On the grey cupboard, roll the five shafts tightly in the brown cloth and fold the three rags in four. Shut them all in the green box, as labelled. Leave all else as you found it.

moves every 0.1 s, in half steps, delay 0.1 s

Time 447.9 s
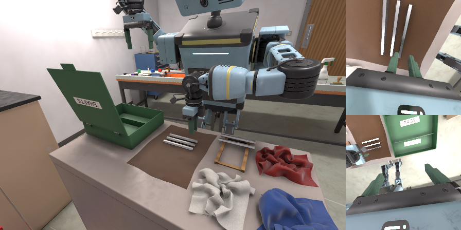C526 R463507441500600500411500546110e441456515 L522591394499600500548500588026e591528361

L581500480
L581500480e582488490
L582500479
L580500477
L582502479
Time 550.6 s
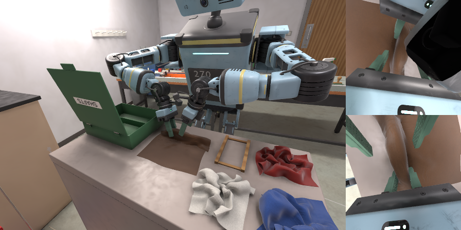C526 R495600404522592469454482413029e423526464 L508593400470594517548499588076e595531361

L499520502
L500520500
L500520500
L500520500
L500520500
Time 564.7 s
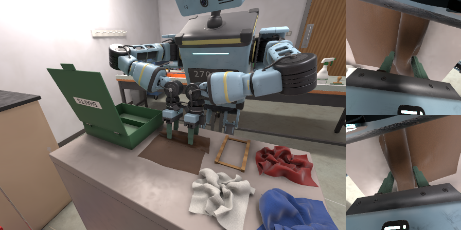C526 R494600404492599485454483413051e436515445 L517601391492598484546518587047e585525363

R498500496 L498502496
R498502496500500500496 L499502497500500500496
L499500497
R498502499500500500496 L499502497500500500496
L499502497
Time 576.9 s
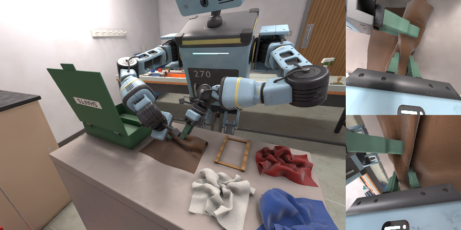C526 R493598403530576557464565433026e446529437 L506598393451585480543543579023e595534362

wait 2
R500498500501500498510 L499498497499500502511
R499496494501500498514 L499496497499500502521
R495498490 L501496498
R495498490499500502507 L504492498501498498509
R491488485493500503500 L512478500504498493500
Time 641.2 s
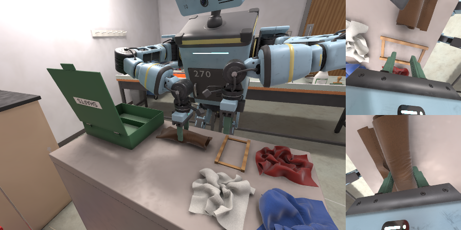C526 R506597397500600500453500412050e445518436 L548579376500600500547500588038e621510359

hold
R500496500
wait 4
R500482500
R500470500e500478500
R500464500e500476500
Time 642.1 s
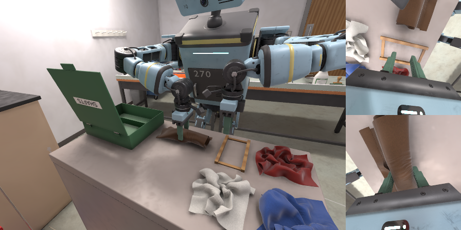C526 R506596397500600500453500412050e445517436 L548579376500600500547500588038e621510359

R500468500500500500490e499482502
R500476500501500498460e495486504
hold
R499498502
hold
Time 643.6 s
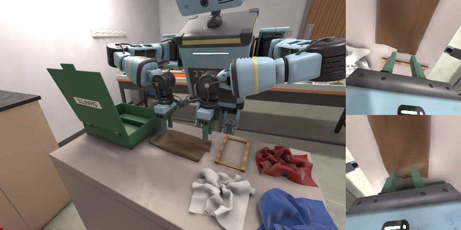C526 R488591402500600500453500412039e432513450 L529589380500600500547500588038e600516359

R475512506 L480520502
hold
hold
hold
R497518498503502499500 L496518483
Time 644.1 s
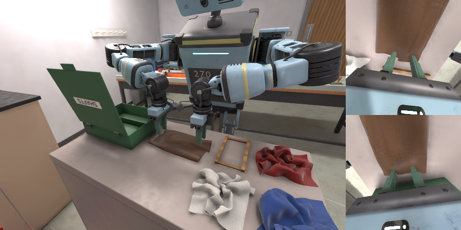C526 R482593403500600499453499412039e429514453 L524594381500600500547500588038e595519360

R494536498 L495534471
R498534499 L498534477
R501520498 L498522492
R500516500 L500516500
R499514502 L500516500
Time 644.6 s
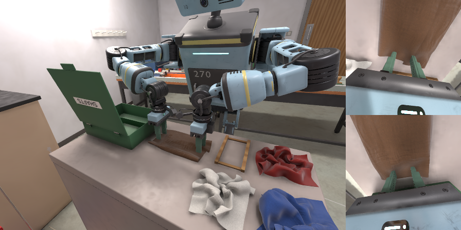C526 R481600402500600501452501412039e430518452 L523600376500600500547500588038e595523360

R500510500 L500510500
R500504500
L500500500
hold
hold
hold
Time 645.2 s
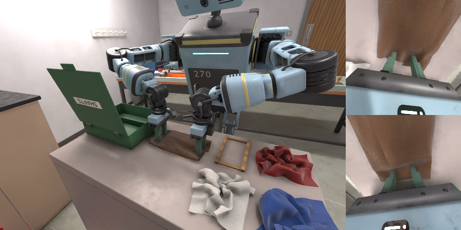C526 R481601403500600501452501412039e430519452 L523602377500600500547500588038e595524360

R500502500 L500502500
R500504500 L500504500
R500506500 L500506500
R500506500 L500506500
L500506500
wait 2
R500504500500500500494 L500504500500500500496
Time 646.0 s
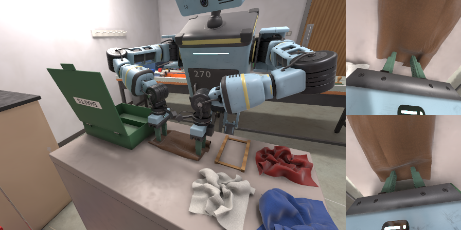C526 R481602403500600501452501412039e430519452 L523603377500600500547500588038e594524360

R498504499 L499504497
R498504496499500502497 L499506494499500502496
R496504495 L499504494
R496504495500500500495 L499504494500500500495
R497504493 L499506494
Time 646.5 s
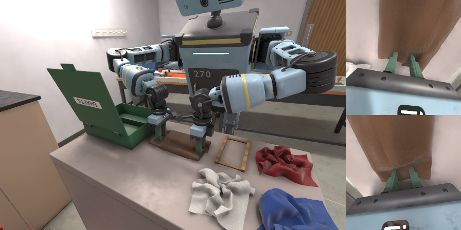C526 R481602402500600501453501412026e430519452 L523603376499600500547500588027e594524360

R497506493499500502496 L499506494498500499496
R496504495 L499504494
R496504495500500500495 L497504493500500500495
R494506494 L497506493
R496504495500500500495 L497506493500500500496
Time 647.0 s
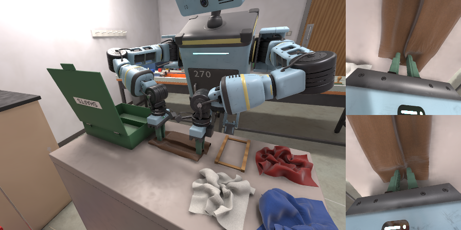C526 R481602401500600501453501412019e430519452 L522603375500600500547500588019e594524360

R496504495 L499504494
R496506495500500500496 L499504494500500500495
R496504495 L499506494
R496504495499500502497 L499506494498500499497
R494506494 L497506493
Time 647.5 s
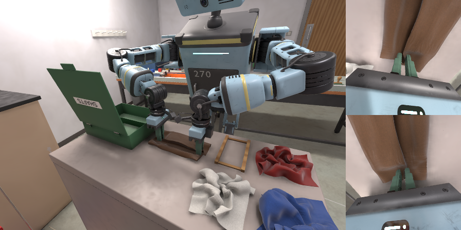C526 R480602400500600500453500412007e430519451 L522603374500600500547500588008e594525360

R496504495500500500497 L497504493500500500497
R496504495 L499506494
R496506495 L499506494
R496506495 L499504494
R498504496 L499504494
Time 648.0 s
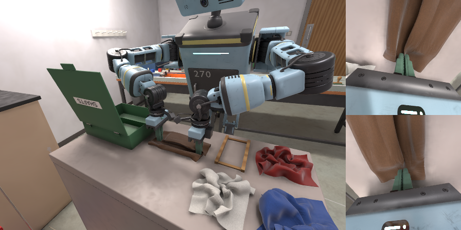C526 R479602399500600500453500412002e430519451 L521603373500600500547500588002e593525360

R498504496
L499506497
hold
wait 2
R496496495 L498496496
R495488492 L497488493
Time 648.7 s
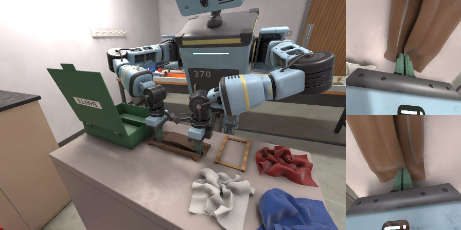C526 R479602399500600500453501412002e430519451 L521603373500600500547500588002e593525360

R495482490 L496480491
R496478491 L497478493
R498478492 L497478493
R495480492 L497480493
R495480492499502502500 L495480492
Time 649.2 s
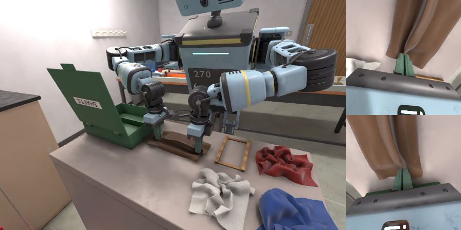C526 R478597396500600500453500412002e430517451 L520598371500600500547500588002e593522360

R497480493 L495482492
R500488496500500500500 L498488496
hold
hold
hold
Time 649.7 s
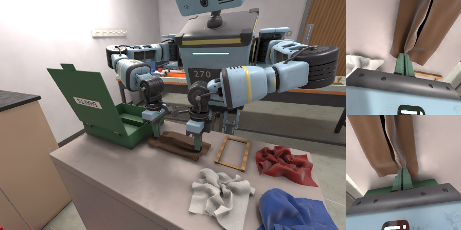C526 R478593395500600500452500412002e430515451 L519594369500600500547500588002e593521360

R498492499 L500492500
R496482495 L498482499
R496478495 L497478498
R496478495 L498478499498500499500
R497478493501498498500 L499478497
R497478493 L498478499
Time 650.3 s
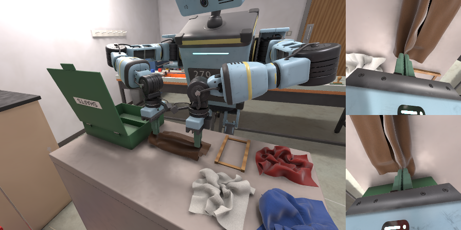C526 R477588394500600500453500412002e430513451 L519589369500600499547500588002e593518360

R498480496500500500500e500484500 L498480499e500484500
R498482499 L500482500e500484500
R500484500 L502484501
R500484500 L502484501
R500484500 L501484503
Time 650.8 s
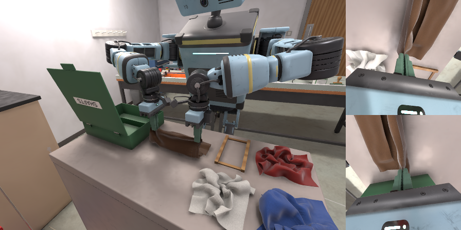C526 R476583393500600500453500412002e430510452 L519584369500600499547501588002e594515360

R500484500 L501484503
R500490500 L500490500
R500496500 L500496500
hold
hold
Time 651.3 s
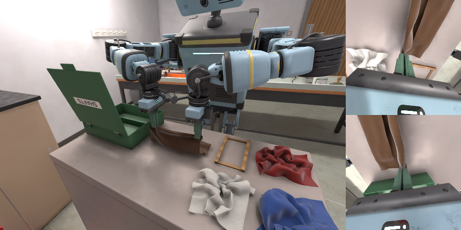C526 R476580393500600500453500412002e430509452 L519581369500600499547500588002e594513360

hold
R507500511 L505500510
R512498522 L512498522
R515498526 L516498527
R515498526 L516498527
R513498525 L515498528502500501500
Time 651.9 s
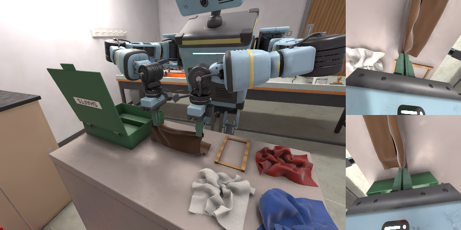C526 R479580397500600500453500412002e429508453 L521581373500600499547501588002e595513360

R513498525 L515498528
R515504526497500501500 L515504528499500502500e507494500
R516508527496500502500 L516508527496500502500
R515510528496500502500 L515510526494500501500
R515512528493500503500e496498507 L515512528494500501500
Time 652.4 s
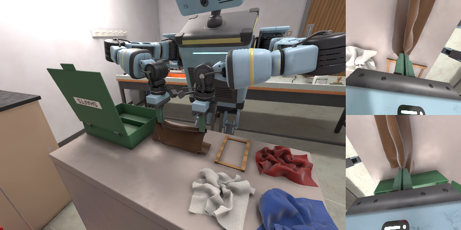C526 R483581405499600498453498412002e427508456 L526581381498600498547503588002e598513359

R515510528493500503500e497496505 L515510528496500502500
R515508528496500502500 L513510527495500504500
R515512526496500502500 L515512526493500503500
R512516522493500503500 L513516525493500503500
R512520522493500503500 L512518522493500503500
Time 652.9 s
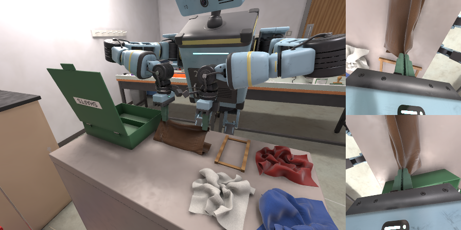C526 R487584412496600493453492412002e427509457 L529584388496600493547508588002e599514359

R511518524493500503500 L512518522493500503500
R513518525493500503500 L512518522493500503500
R512518522492500505500 L512520522495500504500
R510518518495500504500 L510518518495500504500e494508501
R508520514495500504500 L508518514495500504500e492504502
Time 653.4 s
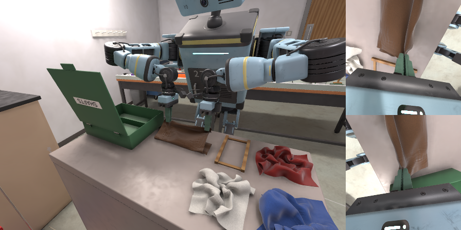C526 R490589418493599486454484413002e427513456 L533590395492599486546516587002e597517359

R506520513495500504500 L506518513493500503500
R508518514494500501500 L508518514494500501500
R508518514494500501500 L508518514496500502500
R507518511495500504500 L506518513495500504500
R506516509496500502500e505508492 L506518509
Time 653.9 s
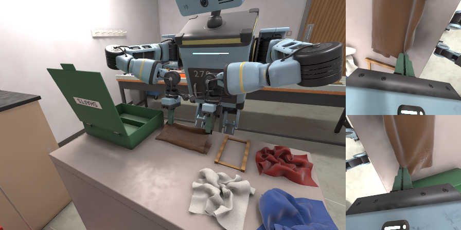C526 R492594422490598481454478414002e428517454 L535595399490598481546521586002e595520360

R505514508497500501500 L506516506497500501500
R501514506496500502500 L503514507497500501500
R501514506 L503514507497500501500
R504512505497500501500 L504512505497500501500
R504512505497500501500 L502512504496500502500
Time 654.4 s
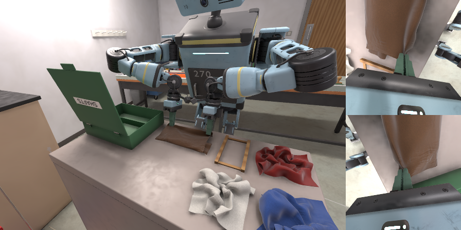C526 R493598424488597478454475415002e429520453 L536599401488597478545524586002e594523360

R502508504
L501502503
hold
hold
hold
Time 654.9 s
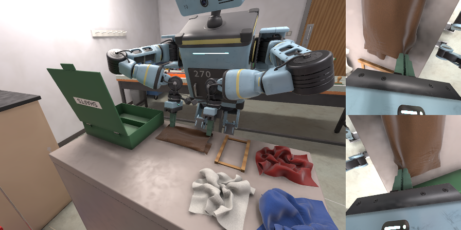C526 R493600424488597477454474415002e429521453 L536600401487597477545526585002e593524360

hold
R502502504 L502502504
R504502509 L506502509
R505502510 L507502511
R505502510 L507502511
